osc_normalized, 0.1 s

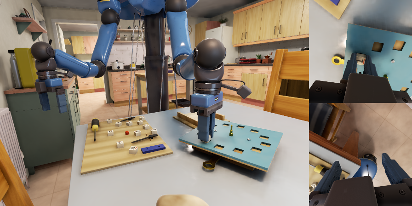R 590 -148 102, 0 0 -100, 0 -100 0, 94. L 549 448 60, 0 -1 -100, -95 32 0, 20. Base. Camera 1005 506 267, -88 -42 -24, -42 91 -5

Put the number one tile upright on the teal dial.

[0.000, 0.000, 0.000, 0.000, 0.000, 0.000, -1.00, 0.000, 0.001, -0.022, 0.000, 0.000, 0.000, 1.00, 0.000, 0.000, 0.000]
